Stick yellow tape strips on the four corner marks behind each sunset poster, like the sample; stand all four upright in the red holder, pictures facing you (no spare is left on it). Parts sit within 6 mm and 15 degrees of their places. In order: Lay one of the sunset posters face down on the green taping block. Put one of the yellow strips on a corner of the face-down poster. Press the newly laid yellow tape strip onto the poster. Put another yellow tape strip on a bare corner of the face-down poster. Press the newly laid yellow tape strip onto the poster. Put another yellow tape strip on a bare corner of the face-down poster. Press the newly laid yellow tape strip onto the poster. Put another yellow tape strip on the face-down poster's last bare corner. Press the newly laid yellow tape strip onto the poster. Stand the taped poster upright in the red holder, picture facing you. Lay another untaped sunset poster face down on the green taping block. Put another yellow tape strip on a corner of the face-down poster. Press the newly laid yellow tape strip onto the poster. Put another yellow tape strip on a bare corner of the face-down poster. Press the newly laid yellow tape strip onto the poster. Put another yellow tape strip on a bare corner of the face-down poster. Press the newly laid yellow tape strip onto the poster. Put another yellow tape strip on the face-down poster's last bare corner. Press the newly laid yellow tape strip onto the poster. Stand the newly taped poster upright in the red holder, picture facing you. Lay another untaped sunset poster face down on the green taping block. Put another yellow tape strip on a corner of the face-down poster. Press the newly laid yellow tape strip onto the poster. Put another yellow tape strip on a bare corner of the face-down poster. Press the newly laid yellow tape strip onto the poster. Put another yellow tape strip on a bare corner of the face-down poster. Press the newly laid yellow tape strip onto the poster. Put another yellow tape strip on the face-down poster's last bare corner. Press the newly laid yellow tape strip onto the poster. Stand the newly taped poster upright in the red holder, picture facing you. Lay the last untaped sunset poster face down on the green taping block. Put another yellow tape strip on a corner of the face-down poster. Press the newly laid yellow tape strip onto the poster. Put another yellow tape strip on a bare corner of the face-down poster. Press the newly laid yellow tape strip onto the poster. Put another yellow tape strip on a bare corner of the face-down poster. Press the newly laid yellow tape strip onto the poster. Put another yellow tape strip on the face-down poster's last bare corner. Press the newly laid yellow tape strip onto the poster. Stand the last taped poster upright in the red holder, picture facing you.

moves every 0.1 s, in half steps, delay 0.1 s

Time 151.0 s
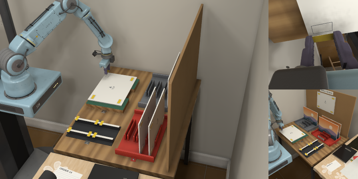C536 R445778678500600500470500405033e404659660

R501526497
R502520499
R500512500
R500506500500500500510
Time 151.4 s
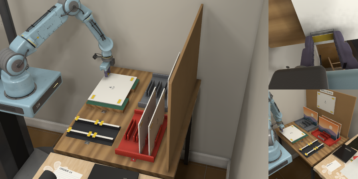C536 R445782678500600500470500405033e405662660

R500502500500500500505
hold
hold
R500500500500500500506
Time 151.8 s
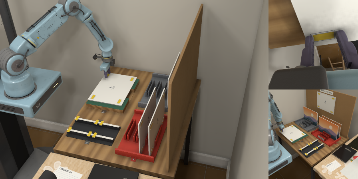C536 R445782678500600500470500405038e405662660

R500494500
R499490498
R495492480
R491498463
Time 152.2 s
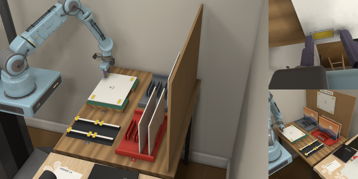C536 R444781676500600500470500405044e405661659

R492504472
R496508490
R500516500
R502520499
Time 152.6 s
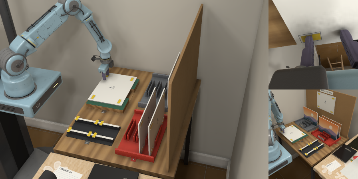C536 R443783673500600500470500405044e407660657

R500516500
hold
hold
R499492498
R499472498
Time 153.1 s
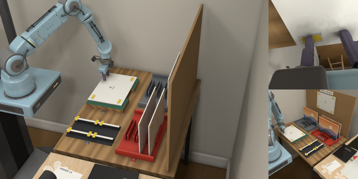C536 R443782673500600500470500405044e407660657

R500474500e481482507
R500488500e478496521
Re480506524
Re480506524
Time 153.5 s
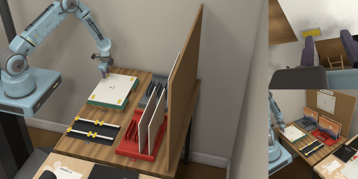C536 R443779673500600500470500405044e402658660

Re481510526
R500500500500500500476e479510527
R496488490499496491500
R488472477501490478500
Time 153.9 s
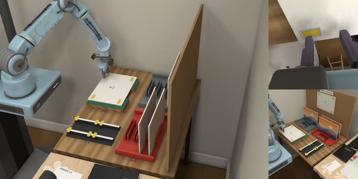C536 R443778672502600500471500404033e398658665

R482466467503486470500
R479474463500484467500
R479480463500484467500
R478480462499484465500
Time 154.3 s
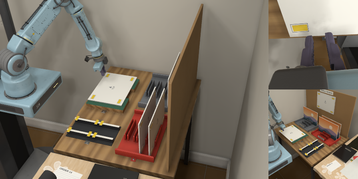C536 R439772664526597503483507402020e398646655

R481480462495484465500
R480484468492484468500
R478490472486484471500
R479494471482484471500
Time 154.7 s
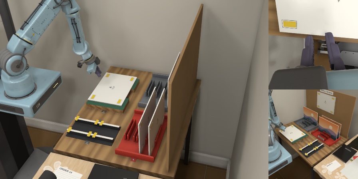C536 R433768656550586501499502400020e398643651

R481500477477486474500
R481504481472490478500
R482506483468490480500
R484508486468492482500
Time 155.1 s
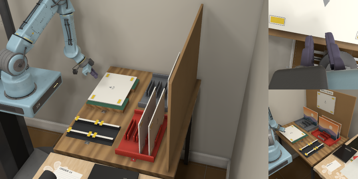C536 R430769652563577490506483402020e388649665

R485510488466494483500
R484510489466494483500
R484510489466494483500
R485508488466494483500
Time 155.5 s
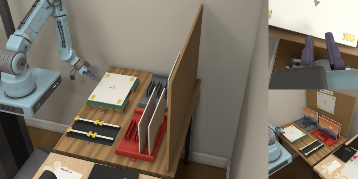C536 R426771649573564476507458410020e374660680

R482508490467492485500
R483508487467492485500
R484510489466494483500
R485510491466494483500
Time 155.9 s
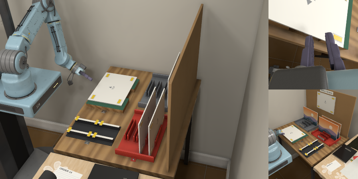C536 R423772646581547466506435424020e359675691

R487510494467492485500
R490514495467490488500e457568522
R493516497466490491500e489556512
R498518497465490493500e496552509
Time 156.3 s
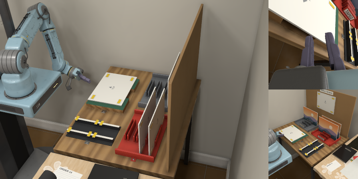C536 R420775645588530462503417444020e351689696

R499520498465490493500e498552508
R498522501464490494500e503554505
R500522500465490496500e504554502
R500520500466488495500e499554503
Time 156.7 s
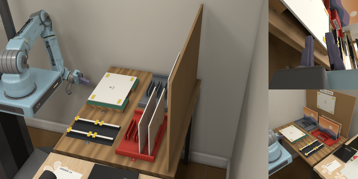C536 R420780645591516463503405468020e351701697

R497522502465488493500
R499522503465490493500e497556499
R499518503469492496500e510544496
R500514500477494498500
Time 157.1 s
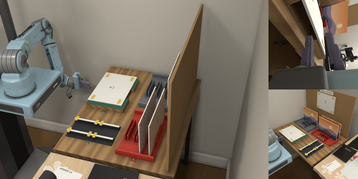C536 R420784646594503467501400494020e351712697

R498508501486494497500
hold
R500500500498500501500
hold
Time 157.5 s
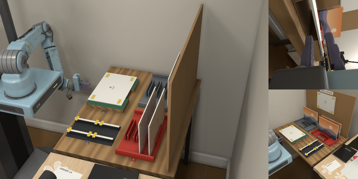C536 R420785646595500470500400500020e350715697

hold
R512500497
R528500492
R543500485
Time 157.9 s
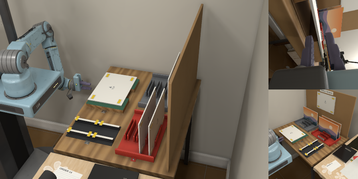C536 R423785645595500469500400501020e353715697

R553500483
R552498484
R539494487
R521494492
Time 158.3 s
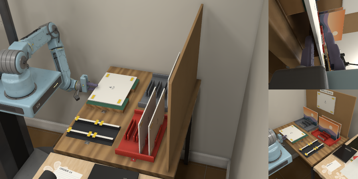C536 R433785642595500469500400500020e361716695

R510498496
hold
R500500500500500500480
hold
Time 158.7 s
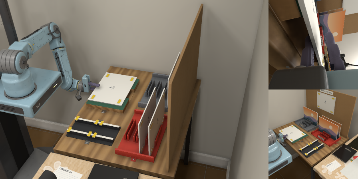C536 R434784641595500469500400500020e362716695

hold
hold
hold
hold
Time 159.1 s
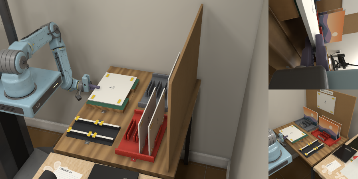C536 R434784641595500469500400500004e362716695

hold
R500490500501500502500
R500468500502500503500
R503448498505500511500
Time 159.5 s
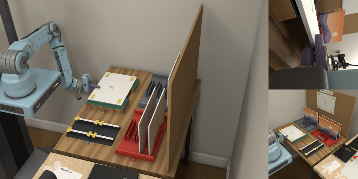C536 R434781641595502470501400500004e362712695

R507440493508500524500e544384487
R510436489510500531500
R509434485511500533500
R511436479511500533500
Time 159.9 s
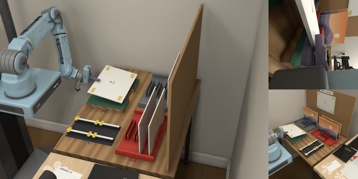C536 R436767639592524470523403493004e373683690

R515436474511500536500
R518438468511500536500
R521440461512500535500
R523442453512500535500
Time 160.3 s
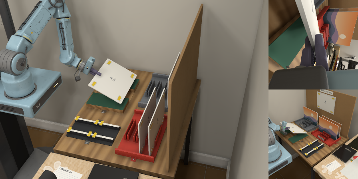C536 R439753632582551474548414485004e385650668

R524442445512500535500
R526448439512500535500
R530452434511500536500
R532456426511500536500
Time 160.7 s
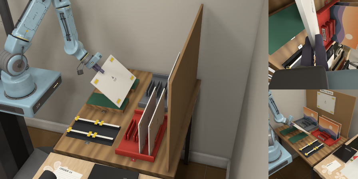C536 R445742619565573479570432478004e388627639

R535462419512500535500
R538466413512500535500
R538470410511500533500
R534474408510500531500
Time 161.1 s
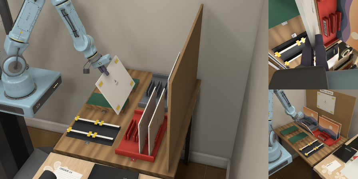C536 R453734600544589486585454473004e389620617

R537480404509500530500
R538484406509500525500e534512434
R540488405509502522500
R542492405508502521500
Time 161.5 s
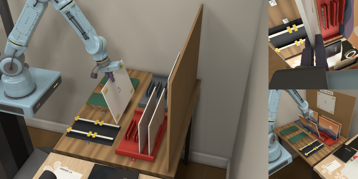C536 R462730579525597492592474471004e396622601

R546496408505500520500
R551498412504500518500
R559500416505500516500
R566504424505500516500
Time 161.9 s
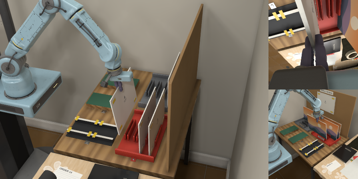C536 R473730559510599497595489470004e408631589

R573508428504500514500e567578456
R569508440505500511500e559578463
R555506459503500508500e544564468
R535502476e527540479
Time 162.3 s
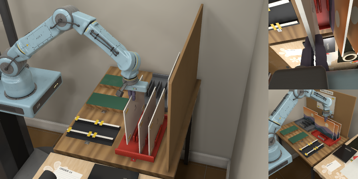C536 R487731546501600500595499470004e420647580

R515502490501500502500
hold
hold
R497510502
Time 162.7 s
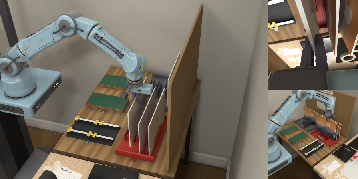C536 R489732545500600500595500470004e422650579

R495522503
R499526503
R501528502
R500536500
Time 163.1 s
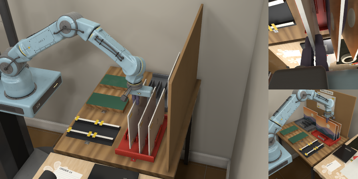C536 R489737545500600500595500470004e423651579

R499544498
R500536500
R500524500
R500512500
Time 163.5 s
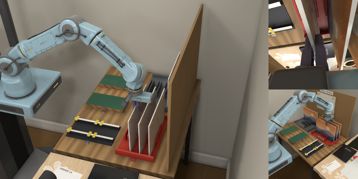C536 R489745545500600500595500470004e425655578

hold
hold
R500502500500500500510
R500502500500500500504
hold
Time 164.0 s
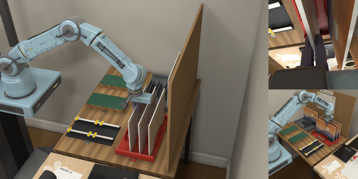C536 R489745545500600500595500470010e425655578

hold
R498496501
R497492502
R497480502
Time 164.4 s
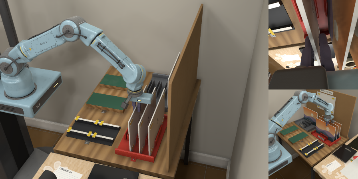C536 R488745545500600500595500470010e425654578

R497460499
R513450513499500498510
R535456537498500497500
R558472558499500494500
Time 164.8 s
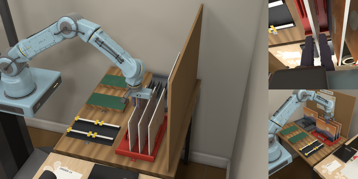C536 R491735549501600499595498470020e423651581

R571488571499500494500e526532542
R575500576499500494500e532546544
R575504578497500492500e532550539
R574502577497500492500
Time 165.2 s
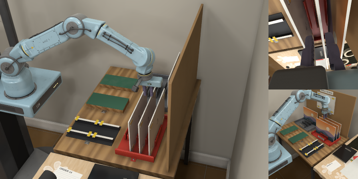C536 R506734563506600498595494470020e429660590

R576500577497500492500
R568502568497500492500
R552502553499500494500
R532500532500500496500
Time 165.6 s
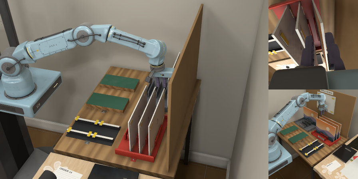C536 R521734579511599496595488470020e436676594

R513500513
hold
hold
hold
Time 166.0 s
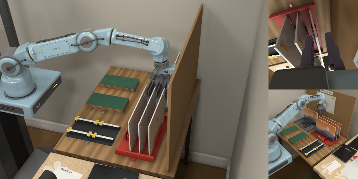C536 R524734582512599496594487470020e437678595

B500504500
B500514500
B500528500
B500541500
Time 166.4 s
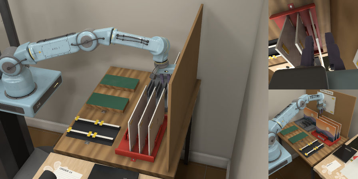C536 R525734587513599496594487470020e438678600

B500550499
B500555499
B500556500
B499552500
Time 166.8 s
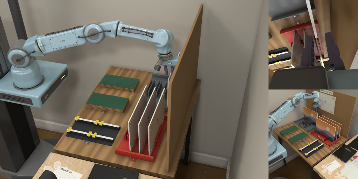C536 R532734606512599496594487470020e446678622

B499544499
B500532499
B500517500
R501500497
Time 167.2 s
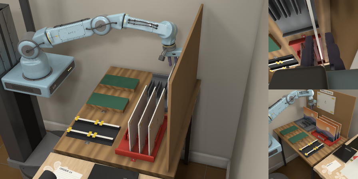C536 R537734623512599496594487469020e450678637

hold
hold
hold
hold
